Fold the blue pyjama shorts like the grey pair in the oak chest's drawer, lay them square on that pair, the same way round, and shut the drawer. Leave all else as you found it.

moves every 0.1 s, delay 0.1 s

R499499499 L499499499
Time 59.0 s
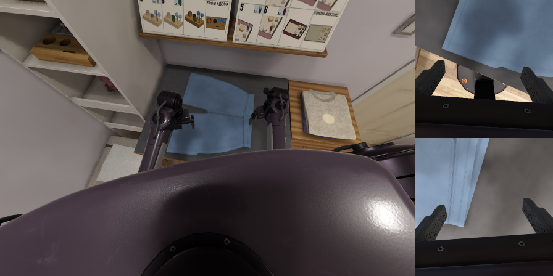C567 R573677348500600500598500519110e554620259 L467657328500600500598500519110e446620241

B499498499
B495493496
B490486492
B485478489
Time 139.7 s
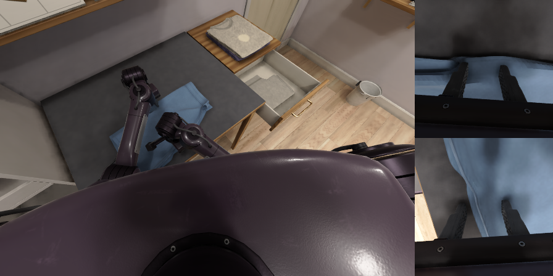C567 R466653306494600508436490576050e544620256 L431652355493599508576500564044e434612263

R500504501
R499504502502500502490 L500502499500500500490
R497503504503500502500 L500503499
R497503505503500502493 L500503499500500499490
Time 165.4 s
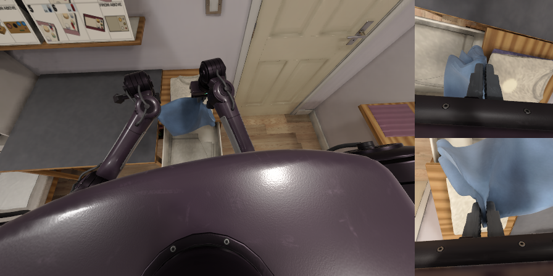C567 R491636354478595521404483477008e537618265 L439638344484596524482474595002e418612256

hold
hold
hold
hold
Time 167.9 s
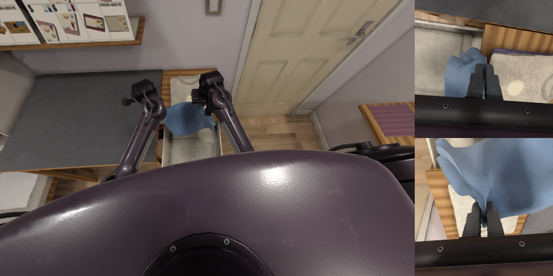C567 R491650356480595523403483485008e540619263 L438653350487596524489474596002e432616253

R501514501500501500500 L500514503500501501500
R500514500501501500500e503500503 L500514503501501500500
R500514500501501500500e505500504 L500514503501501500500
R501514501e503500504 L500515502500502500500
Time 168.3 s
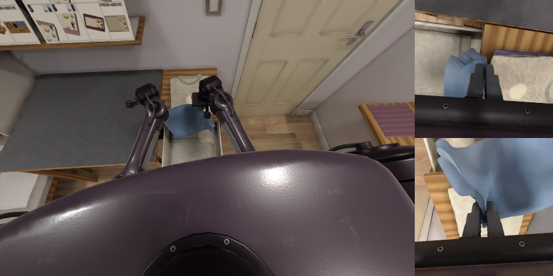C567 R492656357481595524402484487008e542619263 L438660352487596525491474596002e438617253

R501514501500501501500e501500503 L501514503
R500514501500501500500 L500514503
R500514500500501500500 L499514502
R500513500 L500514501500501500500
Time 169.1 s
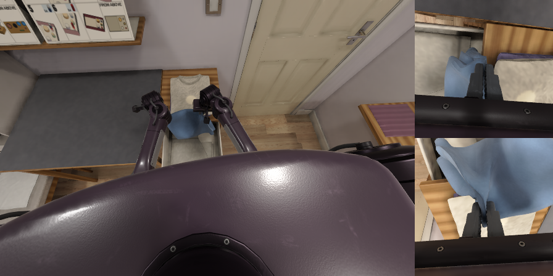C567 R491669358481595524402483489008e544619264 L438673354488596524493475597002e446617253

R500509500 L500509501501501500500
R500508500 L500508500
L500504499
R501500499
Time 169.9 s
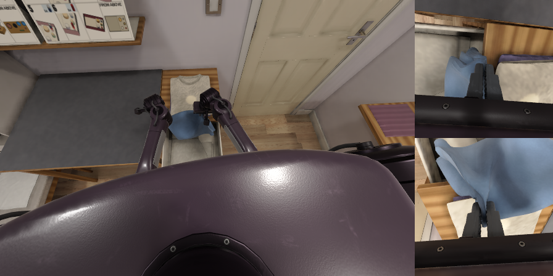C567 R491673359481595524402483489008e544619265 L438677355488596525494474596002e448616253

R500499499
R499499499 L499498499
hold
hold
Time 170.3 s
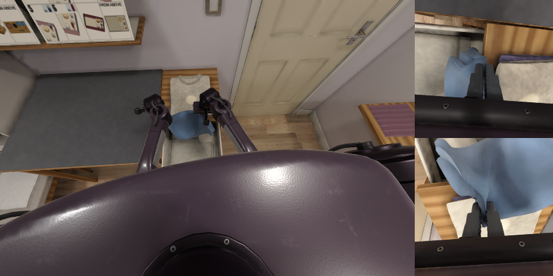C567 R491673359481595524402483489008e544619265 L438677355488596525494474596002e448616253

hold
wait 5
R501500497 L500501497
R501502495501500500500 L500503495500499501500
R501503493 L501503493
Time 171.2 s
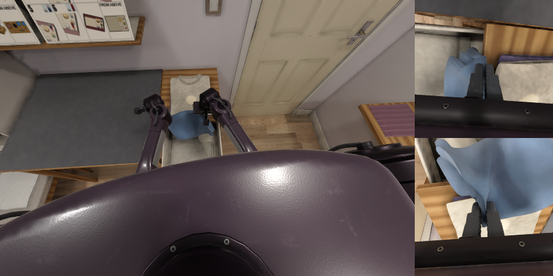C567 R491674358481595524402483489008e545619264 L438677355488596525494474596002e448617253

R501504493 L500503493
R501505492 L500504493
R500506492 L500505492
R500506491 L501506491
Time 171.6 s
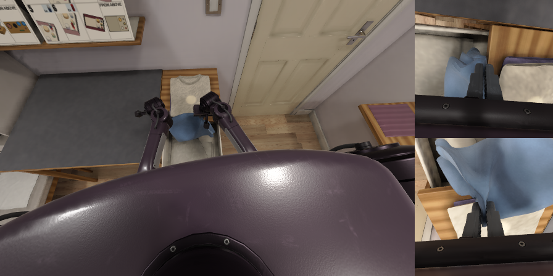C567 R491676355481595525402483489008e546620262 L438679352487596525493474596002e448617250

R501506490 L501506491
R501507490 L501507490
R502508489e500500494 L501508489
R502509488 L501508489
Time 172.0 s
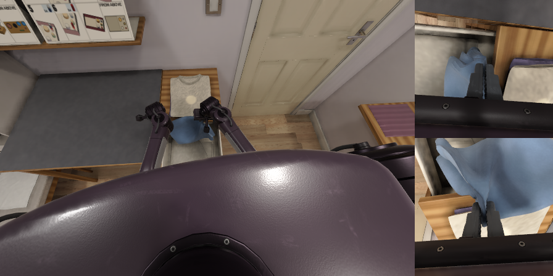C567 R491680352481595525402483489008e548620259 L438683348487596525493474596002e449618247

R501510488 L501509488
R501511488 L500510488499500500500
R501510487499500500500 L501510488
R501511487 L501510488
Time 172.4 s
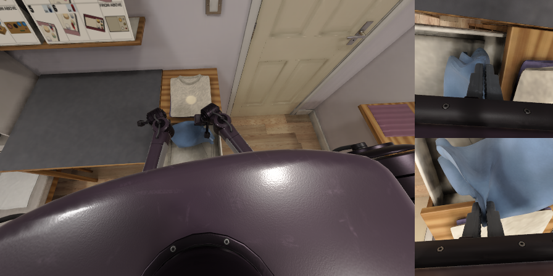C567 R492685347481595525402483489008e550621256 L438688344487596524493475597002e451619243

R501511487 L501510488
R501510487 L501510488499500500500
R501510487499500499500 L501509488
R501510489 L500509488
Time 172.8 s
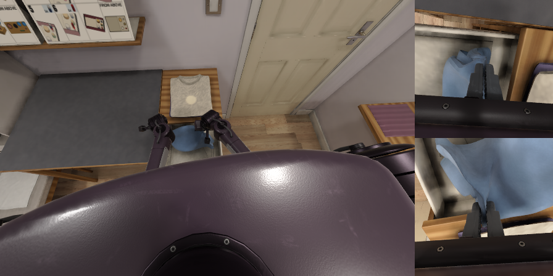C567 R492690341481595524402483490008e552621254 L439692339487596523493476597002e452619240

R501510489499499500500 L500509490
R501509488 L501509490499500500500
R501508489499500500500 L501508490
R501508490 L501507491499500499500
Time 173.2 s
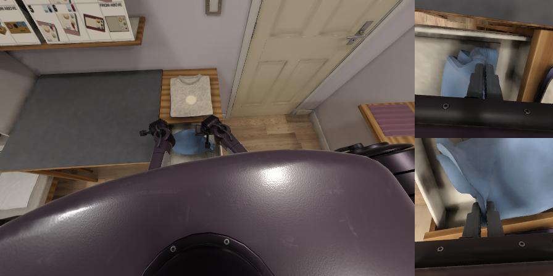C567 R492695337481596522402483489008e553621252 L439697335488597522493477597002e453620237

R501507491499500500500e498501496 L501507491
R501507491e497501496 L501507491499500500500
R501506492 L501506492
R501506492499500500500 L501505493
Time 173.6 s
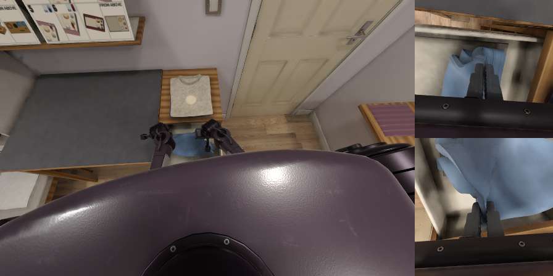C567 R492698333481596521402483490008e553621250 L439700331488597521493478597002e453620235

R501505494 L501504494499500500500
hold
L500500499
R500499499
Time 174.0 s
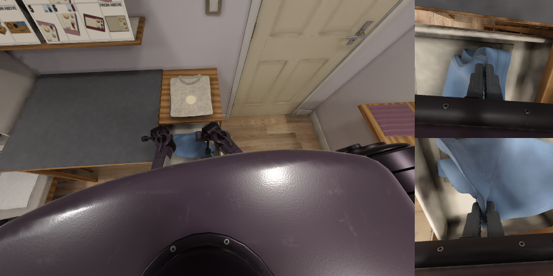C567 R493700332481596520402483490008e553621249 L439702330488597520493479598002e454620235

hold
hold
hold
R501496502503500500500 L500497501501501500500
R500494504505500500500 L499495503
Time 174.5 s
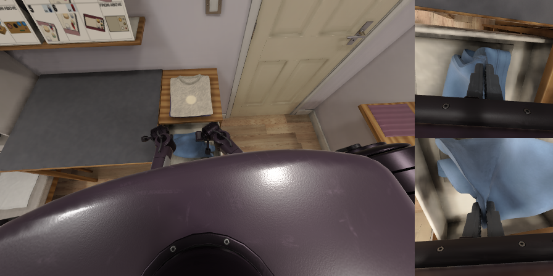C567 R493700332481596520402483490008e554621249 L439702330488597520494479598002e454620235

R500493505506500500500 L499495504501500500500
R500493506507500500500 L500495504502500500500
R499492507508500501500 L500494505502500500500
R500491507509500501500 L500493505502500500500
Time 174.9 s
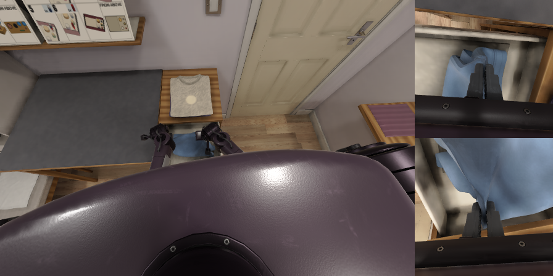C567 R492697334481594530402484489008e558621250 L439700332489597522494477597002e454620235

R500491507509500500500 L500492506502500500500
R500491507509499500500 L499493505502500500500
R499491508510499501500 L499493506502500500500
R499491508510500501500e505499501 L500493506502500500500
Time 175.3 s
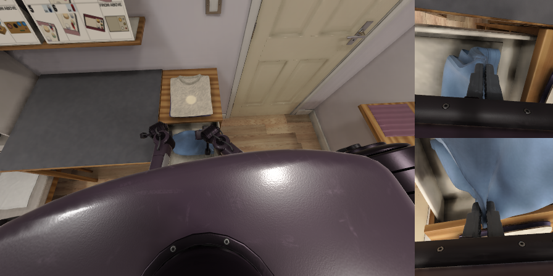C567 R492694338480589542402485486008e563620251 L439697335489596525494474596002e454620236

R499491509511500501500 L500492506502500500500
R499491508512500501500 L499493506502500501500
R500491508512500501500 L499493505502500501500
R500491509512500501500 L500493505502500500500
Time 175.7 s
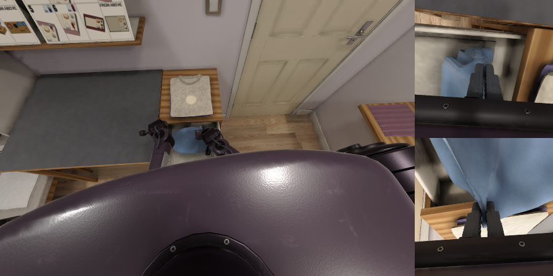C567 R492690342479580556402486484008e565620251 L439694338488595528494472596002e454620237

R500491509513500500500 L500493506502500500500e495501501
R499492508513500500500 L499493506503500500500e492501501
R499493507512500501500 L499493505e494501501
R500493506511500501500 L499494504502500500500e495500502
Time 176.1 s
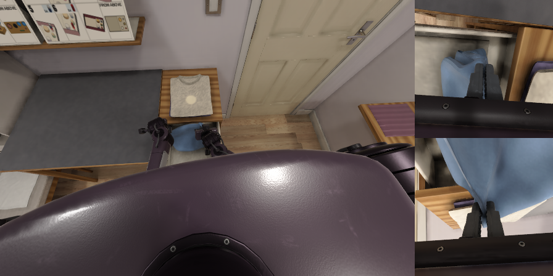C567 R491687346478568570402489481008e566620252 L438691341488594531494468595002e451620237

R500493505510500501500 L500494504
R500494505510500501500 L500494504502500500500
R500494505509500501500 L500495504
R500495504508500500500 L500496502501500500500
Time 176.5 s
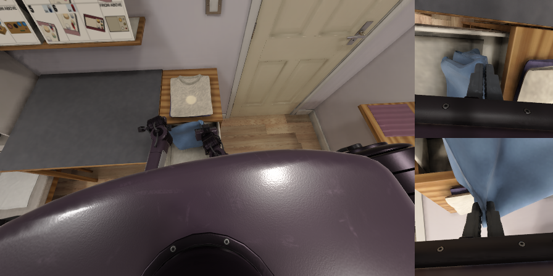C567 R492685349478557579403490479008e566620253 L438689343488594533494466594002e451620238

R500496502505500500500 L500497501
hold
hold
hold
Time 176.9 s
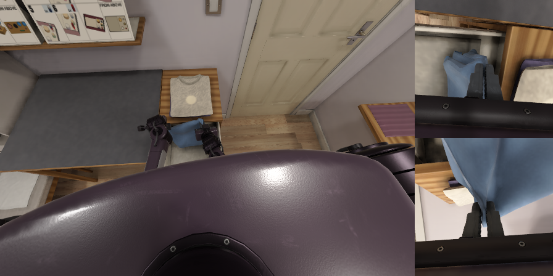C567 R492683350477552582403491479008e565620253 L438689344488594533494466594002e451620238

hold
hold
hold
hold
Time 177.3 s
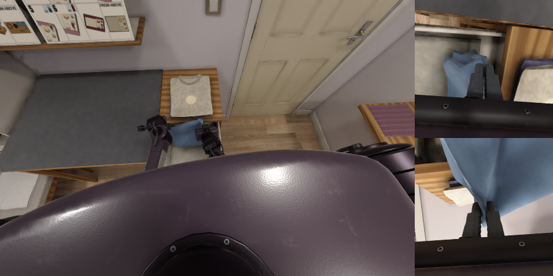C567 R492684350478552582403491479008e565620253 L438689344488594533494466594002e451620238

hold
hold
hold
hold
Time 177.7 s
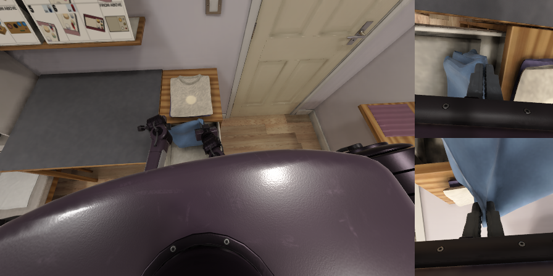C567 R492684350478552582403491479008e565620253 L438689344488594533494466594002e451620238

hold
hold
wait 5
R500503498 L500501498
R500506498 L500503496
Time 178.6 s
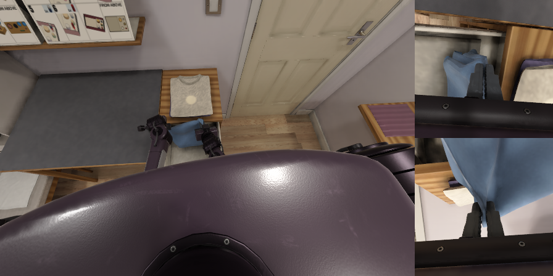C567 R492684350478552582403491479008e565620253 L438689343488593533494466594002e451620238

R500507497 L501504495
R499507497 L501504495500500501500
R500508496 L501505495499500501500
R500508496 L500505495
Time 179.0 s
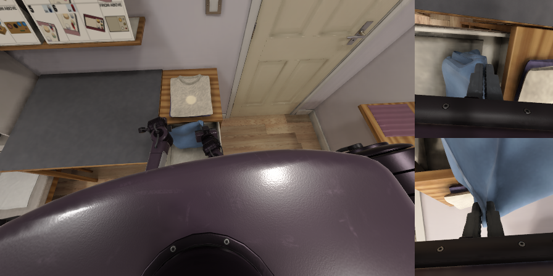C567 R491688349478552582403491479008e564620253 L438691342487594533494466594002e451620237

R500509495 L500505495
R500509495 L501506493499500500500
R501508494499500500500 L501507492
R501508493 L501507492499500500500
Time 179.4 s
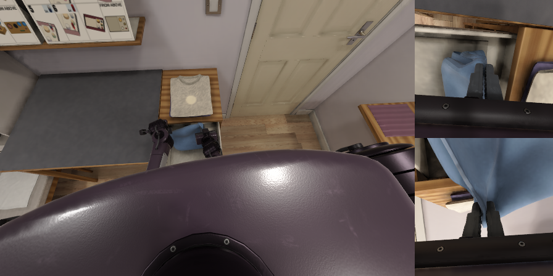C567 R491692347477553582403491479008e562620253 L439694339487594532494468594002e451620236

R501509491499500500500 L501507492499500500500
R500509490498500500500 L501507492498500500500
R501509489498500500500 L501507491
R501509488498500500500 L500507490499500500500
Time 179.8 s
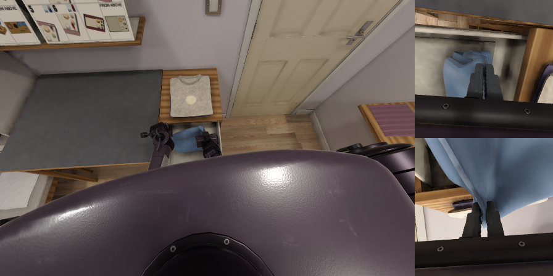C567 R492697344477555581403490479008e562620251 L439698336487595529494470595002e452620235

R501508487498500500500 L500508489498500500500
R501508487498500500500 L501509489
R502509487498500499500 L501509489498500500500
R502509486498500499500 L501509489
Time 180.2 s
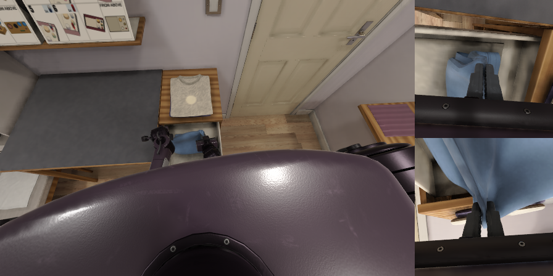C567 R492701338478558579403490480008e561620249 L439702332487596526494473596002e452620233

R501509486498500500500 L500508490499500500500
R501509486498500500500 L501509489498500499500
R501509486497500500500 L501509489498500499500
R501509486495500500500 L501509488498500500500
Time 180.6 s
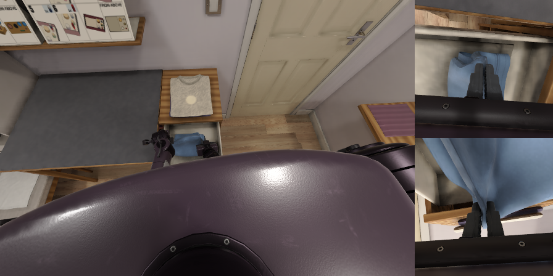C567 R492705332478561576403489480008e561620247 L439706327488596524494475597002e453620232

R501510487493500499500 L501509488497500500500
R501510487492500499500e499500495 L500509489497500500500
R501510487492500499500 L500509490497500499500
R501511486492500499500 L501509489497500499500
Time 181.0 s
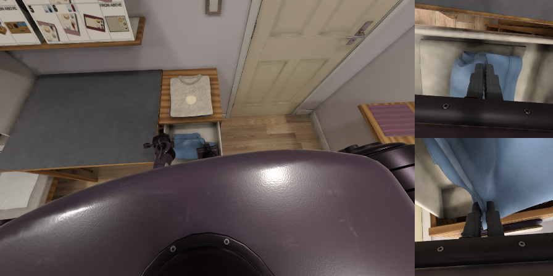C567 R493710327479569569402488482008e561620245 L439711323489597520494480598002e453620231

R501510486492500500500 L501509488497500500500
R501510487492500500500 L501510488497500500500
R502510487492500499500 L501509489497500499500
R502510487492500499500 L501509490497500499500
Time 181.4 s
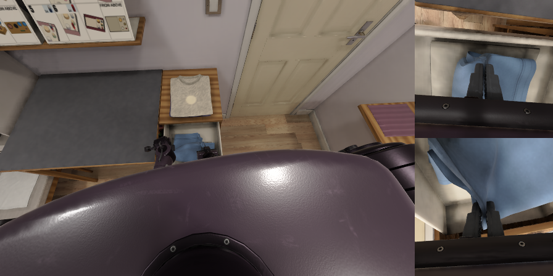C567 R493715321479577560402486484008e562620244 L440715318490598515494484599002e453620231

R501509487492499499500 L501509490497500500500
R501509487492499499500 L501508490498500500500
R501509488492500500500 L500508490498500499500
R501508488492500500500 L500508490497500499500
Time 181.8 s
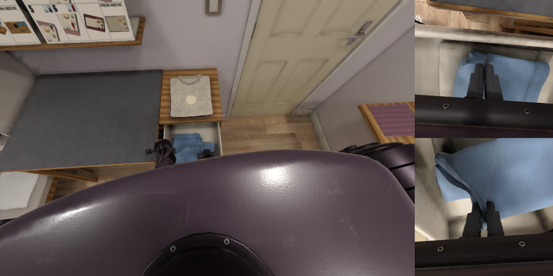C567 R494719316479584550402485485008e562620244 L440720314490599511494488599002e453620231

R501508488491500499500 L501507491
R500508489491500499500 L501507491498500500500
R501507490492500499500 L501507491498500499500
R501507489492500499500 L500507492498500499500
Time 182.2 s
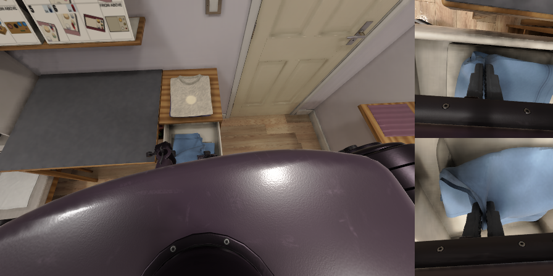C567 R494723311480590538402484487008e561620244 L440723310491599508494492599002e453620231

R501507490491500499500 L501507491498500500500
R501506491492500500500 L501506492498500500500
R501505491492500500500 L501506492498500499500
R501505490492500499500 L501506493498500499500
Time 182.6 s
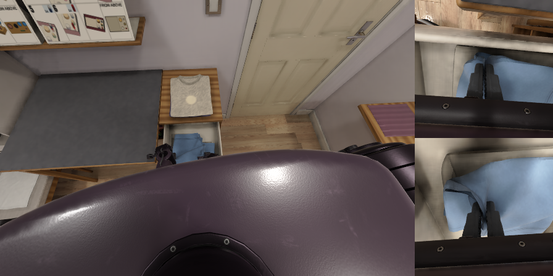C567 R494726307481595526402483489008e560620245 L440726307492600504494495600002e453620232

R500505491493500499500 L501505493498500500500
R501505492493500500500 L500505494498500500500
R501504493494500500500 L500505494
R501504493494500499500 L500505494499500499500
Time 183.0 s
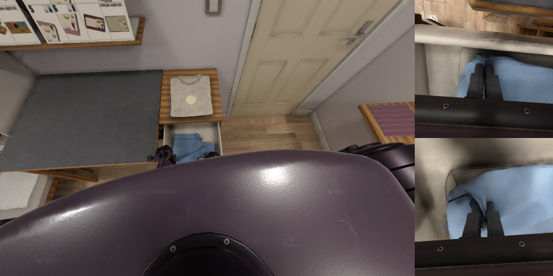C567 R494728304482597516402483491008e558621246 L441729305492600502494498600002e453620232

R500504493494500499500 L501504494498500499500
R500503494495500500500e493501500 L501503495
R501501496497500500500e495501498
R501500497
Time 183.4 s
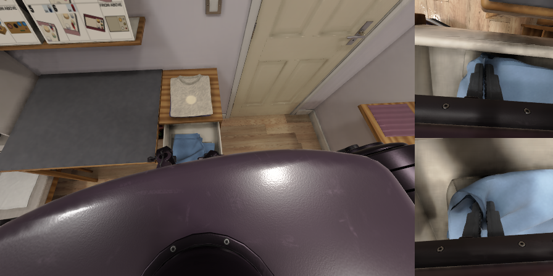C567 R495729302482598509402483492008e555621246 L441730303493600500494500600002e453620232

hold
L500500499
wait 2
R500500500 L500500500
R500500501
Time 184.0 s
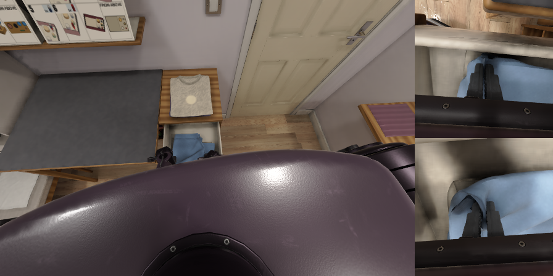C567 R494730302482598509402483492008e555621246 L441730303493600500494500600002e453620233

hold
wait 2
R501500499500500500524 L501500499500500500529
hold
hold
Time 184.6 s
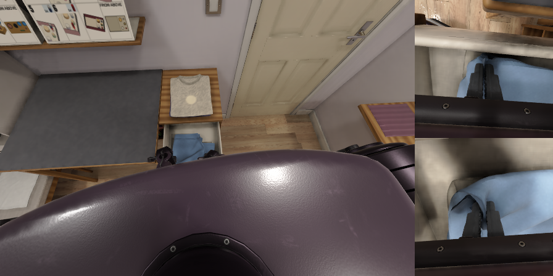C567 R494730302482598509402483492008e555621246 L441731303493600500494500600002e453620233

L500499500
hold
hold
hold
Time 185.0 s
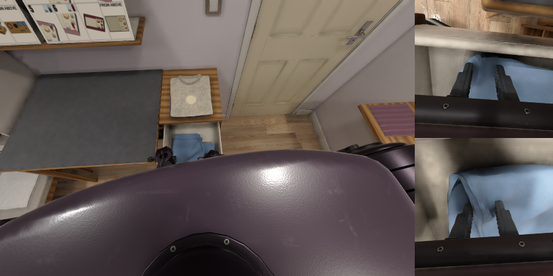C567 R495730302482598509402483493032e555621246 L441731303493600500494500600031e453620233

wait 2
R501500499 L500500499
R502500499
R504500499
R504500499
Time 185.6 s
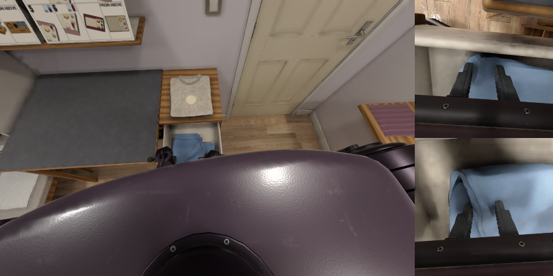C567 R495730302482598509402483492032e556621246 L441731303493600500494500600031e453620233

R504500499 L501500500
R505500500500499500500
R506500500
R508500500 L500499499
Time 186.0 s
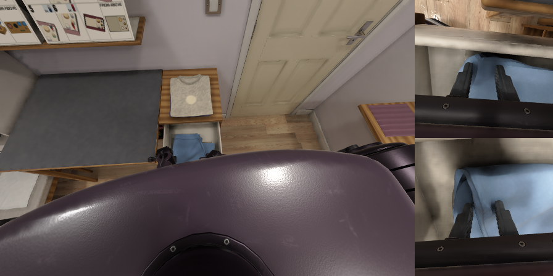C567 R497730302482598509402483492032e557621246 L441731303493600500494500600031e453620234

R510501500
R511501500 L500498499499500500500
R511501500 L500497499
R511501500 L500497499
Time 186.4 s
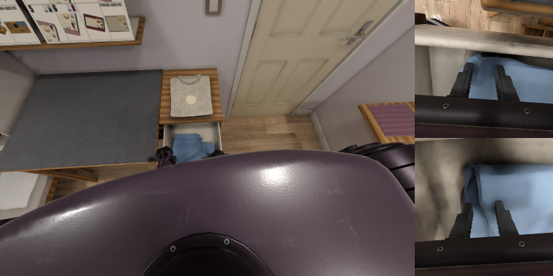C567 R502731302482598509402483492032e559620245 L441730303493600499494500600031e453620234

R509500501501500500500 L500496499501500500500
R506494501 L500492500e497500493
R504487500501500499500 L501486500501500500500
R503480501502500498500 L500480500501500500500
